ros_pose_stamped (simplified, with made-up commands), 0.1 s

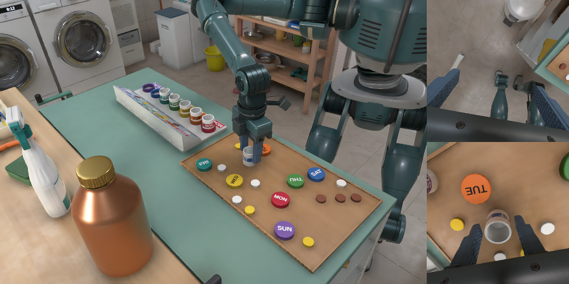R 430 -266 42, 0 -1 -100, 58 82 -1, 49. L 446 242 235, 0 0 -100, 0 -100 0, 110. Base. Camera 1046 -31 596, -69 -38 -62, -45 89 -5
right_pose: {position: {x: 0.4296, y: -0.2658, z: 0.0416}, orientation: {x: 0.302, y: 0.953, z: -0.003, w: 0.000}}
right_gripper: {position: 0.0493}
left_pose: {position: {x: 0.4459, y: 0.2425, z: 0.2346}, orientation: {x: 1.000, y: 0.001, z: 0.000, w: 0.000}}
left_gripper: {position: 0.1100}
base: {forward: 0.0000, left: 0.0000, turn_left: 0.000}

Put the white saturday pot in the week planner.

right_pose: {position: {x: 0.4296, y: -0.2659, z: 0.0419}, orientation: {x: 0.298, y: 0.954, z: -0.003, w: 0.000}}
right_gripper: {position: 0.0333}
base: {forward: -0.0001, left: 0.0000, turn_left: 0.000}
